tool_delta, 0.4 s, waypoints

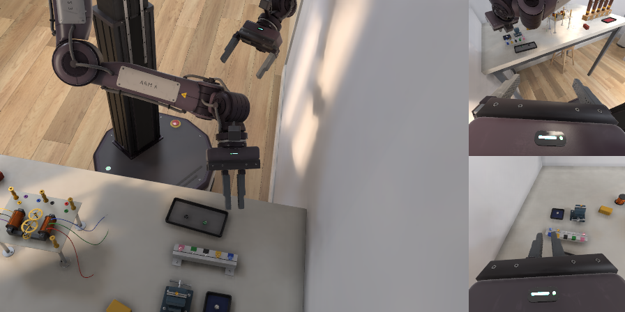R 81 760 465, 10 57 -81, -99 0 -12, 17. L 98 729 885, -49 47 -74, -79 13 60, 110. Camera 888, 8 78 61, 99 -11 0

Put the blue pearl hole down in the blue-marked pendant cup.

R500499500500500500500 L500500500500500500500
